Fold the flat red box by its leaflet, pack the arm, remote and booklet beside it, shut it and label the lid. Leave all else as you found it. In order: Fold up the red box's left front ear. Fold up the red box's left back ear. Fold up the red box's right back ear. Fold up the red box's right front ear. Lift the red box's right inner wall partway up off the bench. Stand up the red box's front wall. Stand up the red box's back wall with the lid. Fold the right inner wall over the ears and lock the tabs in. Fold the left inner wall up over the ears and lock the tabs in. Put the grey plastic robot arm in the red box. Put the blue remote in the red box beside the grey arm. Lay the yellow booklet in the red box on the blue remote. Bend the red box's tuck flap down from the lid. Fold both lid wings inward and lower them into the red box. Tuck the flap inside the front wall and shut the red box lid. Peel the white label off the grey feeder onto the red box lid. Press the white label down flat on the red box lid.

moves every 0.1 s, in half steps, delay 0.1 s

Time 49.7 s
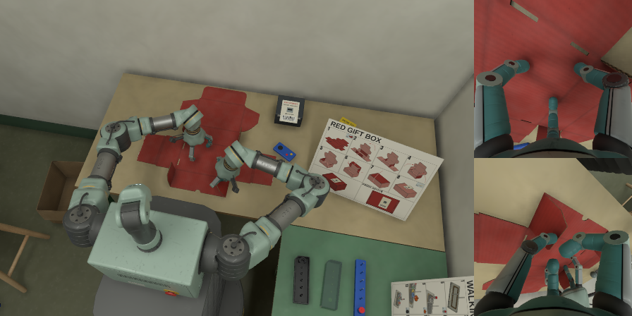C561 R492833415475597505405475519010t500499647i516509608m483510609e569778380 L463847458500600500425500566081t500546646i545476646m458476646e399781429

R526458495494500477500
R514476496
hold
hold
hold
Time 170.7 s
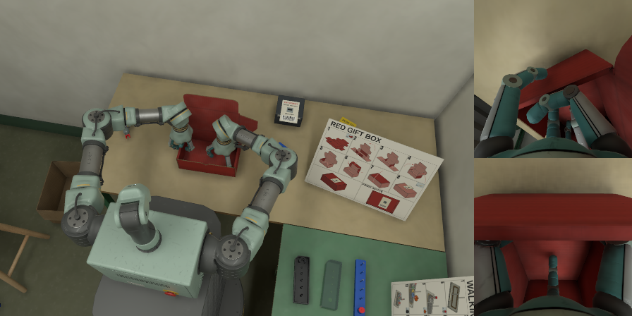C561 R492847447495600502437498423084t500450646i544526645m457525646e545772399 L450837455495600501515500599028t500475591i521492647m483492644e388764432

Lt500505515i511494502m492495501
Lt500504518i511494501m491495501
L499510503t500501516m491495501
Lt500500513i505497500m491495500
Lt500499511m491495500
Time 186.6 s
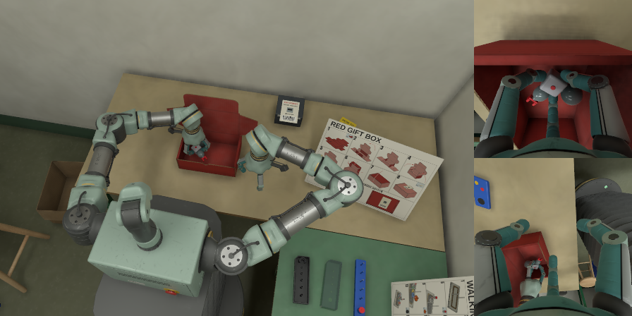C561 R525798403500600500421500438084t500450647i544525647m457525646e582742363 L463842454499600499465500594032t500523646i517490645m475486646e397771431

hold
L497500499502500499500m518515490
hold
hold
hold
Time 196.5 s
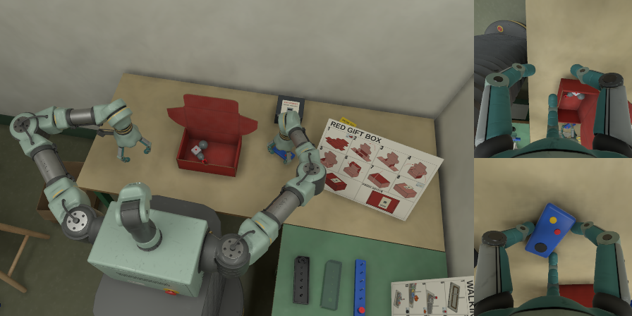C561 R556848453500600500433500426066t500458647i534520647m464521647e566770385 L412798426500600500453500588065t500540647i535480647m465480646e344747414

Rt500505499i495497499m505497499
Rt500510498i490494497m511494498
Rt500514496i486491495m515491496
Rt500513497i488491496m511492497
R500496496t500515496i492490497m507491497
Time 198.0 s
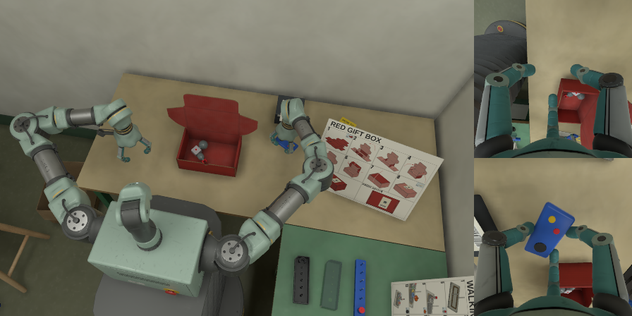C561 R556826453500600501433500426053t500459647i525517646m474518646e569758383 L412798426500600500453500588065t500540647i535480647m465480646e344747414

R499458498
R499478498
hold
hold
hold
R483486477500510500500
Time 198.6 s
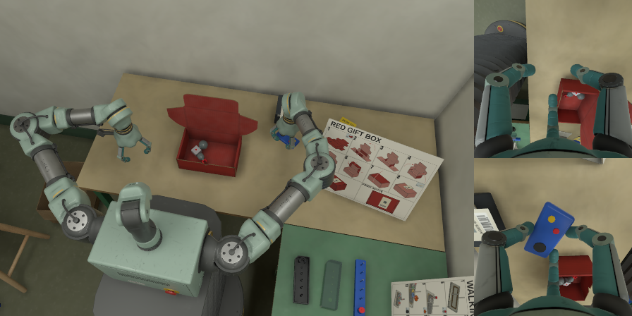C561 R556820453500600500433500426053t500458647i525516645m474517645e569753383 L412798426500600500452500588065t500540647i535480647m465480646e344747414

R464478455500520500500
R443474427500532500500
R426476415500540500500
R410480418500546500500
R397486433498548501500
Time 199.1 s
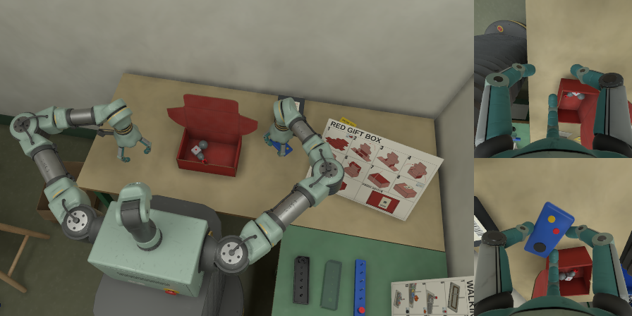C561 R546816441500600501420500440053t500458647i525516645m474517645e574751377 L412798426500600500453500588065t500540647i535480647m465480646e344747414

R385492465498550501500e476500529
R378498494498548501500e452506555
R374500518500548500500
R374502527500546500500
R375502530500546500500
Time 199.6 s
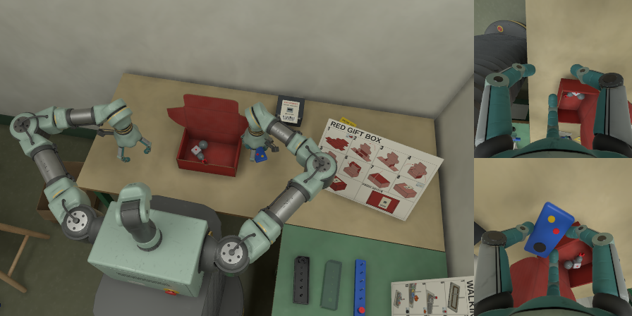C561 R519815438500600500403501474053t500458647i525516645m474517645e566752386 L412798427500600500453500588065t500540647i535480647m465480646e344747414

R375502530499544503500
R378504531501544502500
R378508531501544502500
R391524530500540500500
R409544528500534500500
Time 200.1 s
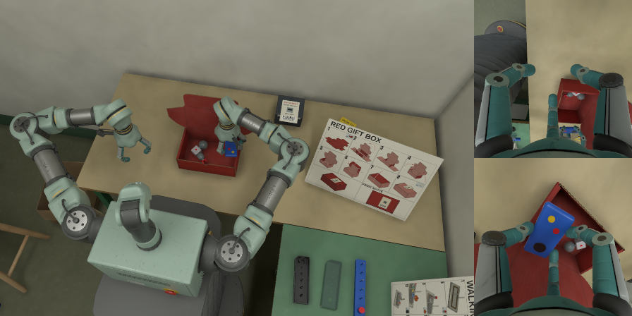C561 R495817444500600500400500504053t500458647i525516645m474517645e551755397 L412798426500600500453500588065t500540647i535480647m465480646e344747414

R443568524501522502500
R474584516
R495590509 L503496497
R501586502
R502578499
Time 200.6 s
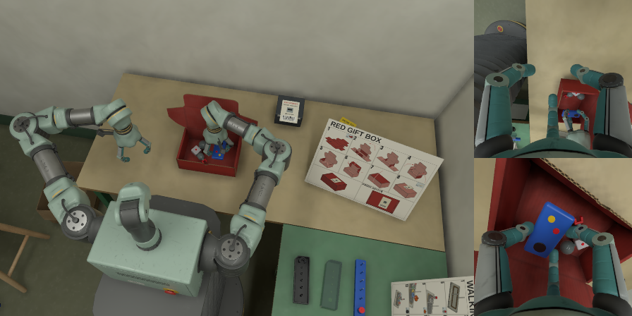C561 R485832449499600500401500516053t500458647i525516645m474517645e539766403 L412798426500600500453500588065t500540647i535480647m465480646e344747414

R501570497
R502558499
R501542497
R501524497
hold
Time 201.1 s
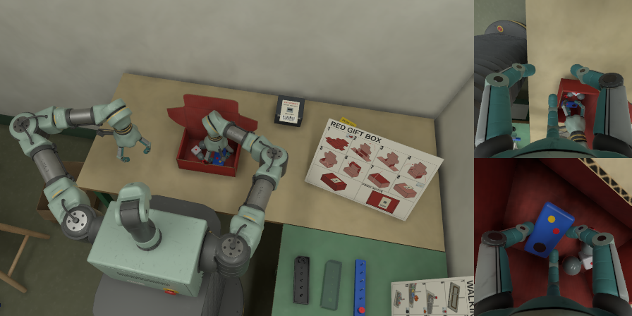C561 R485846449499600500401499516053t500458647i525516645m474517645e537775402 L412798426500600500453500588065t500540647i535480647m465480646e344747414

hold
Rt500517496i501490499m499490499
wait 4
R504496498
hold
hold
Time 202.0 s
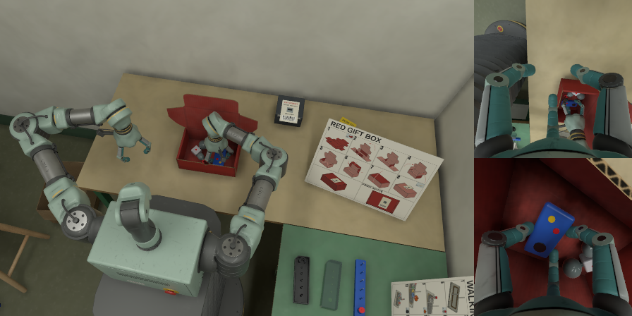C561 R486847449499600500401499516053t500458647i525517645m473517645e537776402 L412798426500600500453500588065t500540647i535480647m465480646e344747414

hold
Rt500513497i501493499m499493499
Rt500504499i500497500m500498500
Rt500499500i501500500m499500500
Rt500498500i502501500m498501500
Rt500497500i504502500m496501500
Rt500497500i505502500m495502500
Rt500492500i514506501m488506501
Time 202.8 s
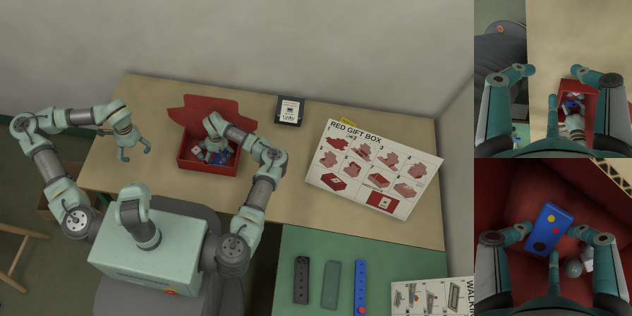C561 R486847449499600500401499516059t500454647i527518646m471518645e537776402 L412798426500600500453500588065t500540647i535480647m465480646e344747414

Rt500495500m489505501
Rt500499500i510504501m491504501
Rt500503499
R501494497t500503500
R501472497
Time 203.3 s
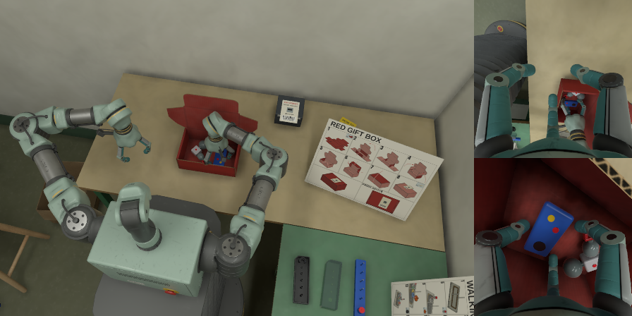C561 R486847449499600500401499516079t500452647i541524647m459524647e537776402 L412798426500600500453500588065t500540647i535480647m465480646e344747414

R502444495m499500500
R502418495
R501404493
R500392491
R499386487
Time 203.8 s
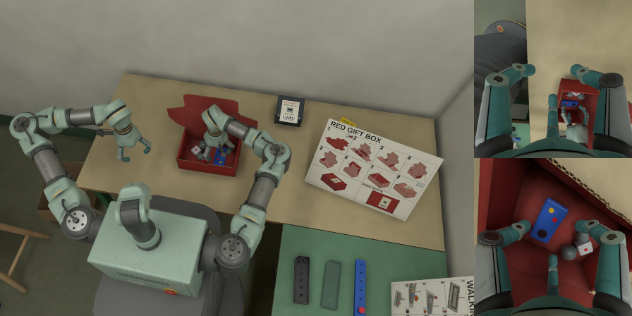C561 R486831449499600500401499516079t500452647i541524647m459524647e540766403 L412798426500600500453500588065t500540647i535480647m465480646e344747414

R499396487
R499416489
R501448493499500498500
hold
hold
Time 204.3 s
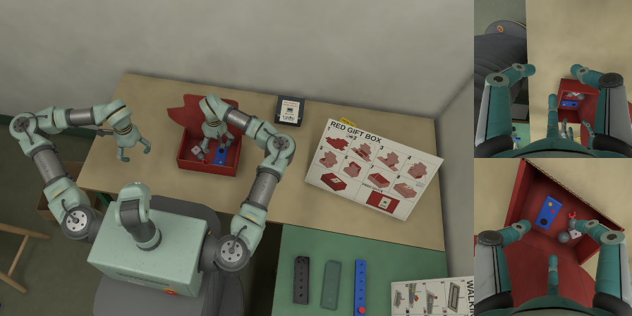C561 R485816447500600500401500516079t500452647i541524647m459524647e540756403 L412798426500600500453500588065t500540647i535480647m465480646e344747414

hold
hold
B500500497
B501500490
B502500482
B502500475
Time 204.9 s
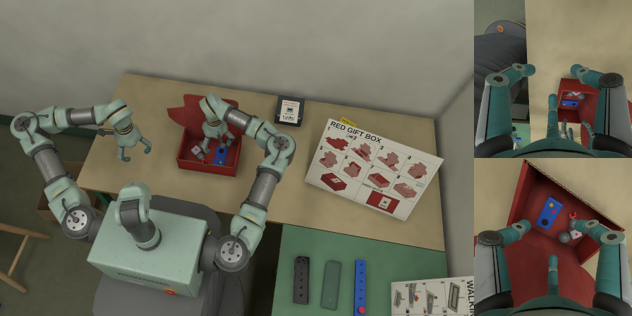C561 R487815447500600500402500518079t500452647i541524647m459524647e543756401 L414798427500600500454500589065t500540647i535480647m465480646e346747417

B502500468
B503500460
B504499454
B505499448
B505499442
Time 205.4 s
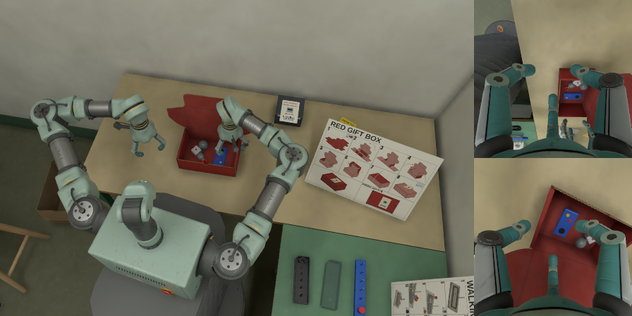C561 R503816442500600500404500529079t500452647i541524647m459524647e551756391 L427798432500600500465500594065t500540647i535480647m465480646e358747429

B505500436
B506500431
B506500426
B506499422
B507499419
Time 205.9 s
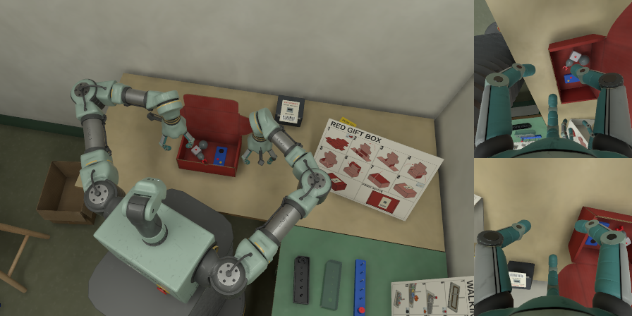C561 R534816427500600500415500553079t500452647i541524647m459524647e569756362 L458798437500600500490500600065t500540647i535480647m465480646e394747454

B508499416
B507499414
B507499413
B507499412
B508499412
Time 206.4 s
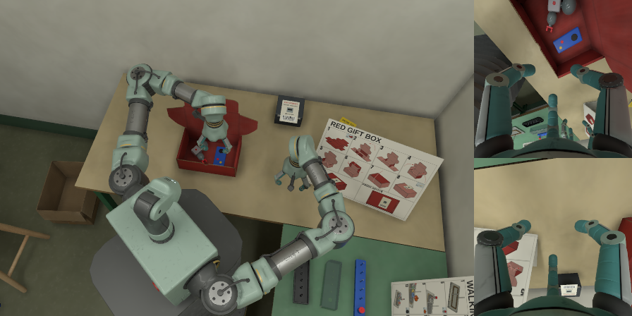C561 R561816403500600500433500574079t500452647i541524647m459524647e576756334 L491798433500600500518500598065t500540647i535480647m465480646e430747466

B507499412
B507499413
B507499415
B507499417
B507499420
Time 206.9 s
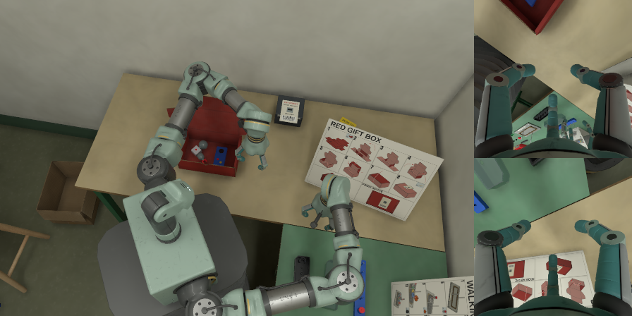C561 R583816367500600500459500591079t500452647i541524647m459524647e576756297 L525798417500600500548500588065t500540647i535480647m465480646e477747468

B507499424
B506499428
B505500433
B505500438
B505500444
